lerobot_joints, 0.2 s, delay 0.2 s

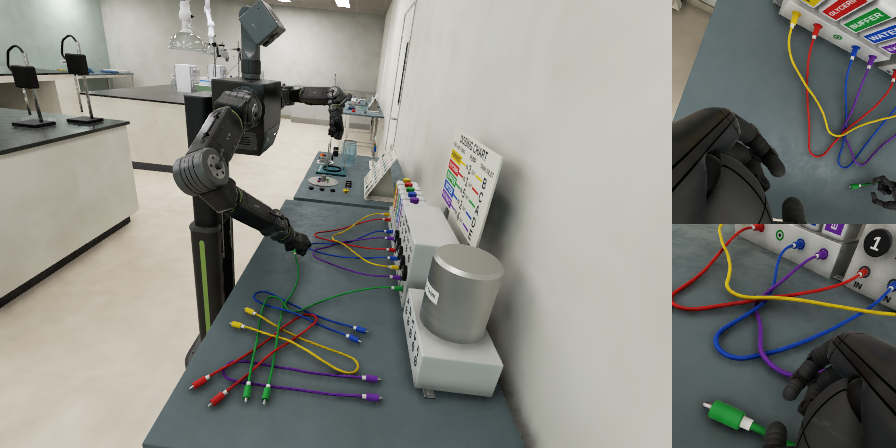R joints -5 75 -58 122 -9 -12 89, 263 -201 33, -14 43 -89, 95 30 0, 10, tips 14 23 90, 15 56 92, 5 37 63, -8 34 55, -18 33 50. L joints 111 97 -105 129 -57 74 -90, 330 240 366, -27 -91 -32, -43 -18 88, 10, tips 15 -23 91, 14 -56 92, 5 -36 62, -9 -34 55, -18 -33 50. Torso joints 873. Base. Camera 414 -1264 628, -2 91 -41, 99 6 9
{"right_j1.pos": -5.3, "right_j2.pos": 75.0, "right_j3.pos": -57.9, "right_j4.pos": 121.9, "right_j5.pos": -8.9, "right_j6.pos": -12.2, "right_j7.pos": 89.5, "right_grip.pos": 13, "right_thumb_x.pos": 14.2, "right_thumb_y.pos": 23.3, "right_thumb_z.pos": 90.2, "right_index_x.pos": 14.5, "right_index_y.pos": 55.8, "right_index_z.pos": 91.7, "right_middle_x.pos": 5.4, "right_middle_y.pos": 36.5, "right_middle_z.pos": 62.7, "right_ring_x.pos": -8.3, "right_ring_y.pos": 33.9, "right_ring_z.pos": 55.2, "right_little_x.pos": -18.1, "right_little_y.pos": 32.7, "right_little_z.pos": 49.7, "left_j1.pos": 111.0, "left_j2.pos": 96.9, "left_j3.pos": -104.8, "left_j4.pos": 129.1, "left_j5.pos": -57.2, "left_j6.pos": 73.6, "left_j7.pos": -89.8, "left_grip.pos": 13, "left_thumb_x.pos": 14.7, "left_thumb_y.pos": -23.3, "left_thumb_z.pos": 90.6, "left_index_x.pos": 14.3, "left_index_y.pos": -55.8, "left_index_z.pos": 91.9, "left_middle_x.pos": 5.1, "left_middle_y.pos": -36.3, "left_middle_z.pos": 62.3, "left_ring_x.pos": -8.7, "left_ring_y.pos": -34.1, "left_ring_z.pos": 55.2, "left_little_x.pos": -18.1, "left_little_y.pos": -32.8, "left_little_z.pos": 49.8, "t1.pos": 872.7, "forward.pos": 0.0, "left.pos": 0.0, "turn_left.pos": 0.0}

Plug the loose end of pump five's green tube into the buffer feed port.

{"right_j1.pos": -4.6, "right_j2.pos": 69.1, "right_j3.pos": -60.3, "right_j4.pos": 118.8, "right_j5.pos": -9.6, "right_j6.pos": -14.0, "right_j7.pos": 86.5, "right_grip.pos": 13, "right_thumb_x.pos": 14.2, "right_thumb_y.pos": 23.2, "right_thumb_z.pos": 90.2, "right_index_x.pos": 14.0, "right_index_y.pos": 55.9, "right_index_z.pos": 91.7, "right_middle_x.pos": 5.4, "right_middle_y.pos": 36.5, "right_middle_z.pos": 62.8, "right_ring_x.pos": -8.3, "right_ring_y.pos": 33.9, "right_ring_z.pos": 55.0, "right_little_x.pos": -17.6, "right_little_y.pos": 32.8, "right_little_z.pos": 49.8, "left_j1.pos": 111.0, "left_j2.pos": 96.8, "left_j3.pos": -104.8, "left_j4.pos": 129.1, "left_j5.pos": -57.2, "left_j6.pos": 73.6, "left_j7.pos": -89.8, "left_grip.pos": 13, "left_thumb_x.pos": 14.8, "left_thumb_y.pos": -22.7, "left_thumb_z.pos": 90.5, "left_index_x.pos": 13.7, "left_index_y.pos": -55.8, "left_index_z.pos": 91.6, "left_middle_x.pos": 5.1, "left_middle_y.pos": -36.2, "left_middle_z.pos": 62.2, "left_ring_x.pos": -8.8, "left_ring_y.pos": -34.2, "left_ring_z.pos": 55.3, "left_little_x.pos": -17.3, "left_little_y.pos": -32.8, "left_little_z.pos": 49.1, "t1.pos": 872.8, "forward.pos": 0.0, "left.pos": -0.2, "turn_left.pos": 0.0}
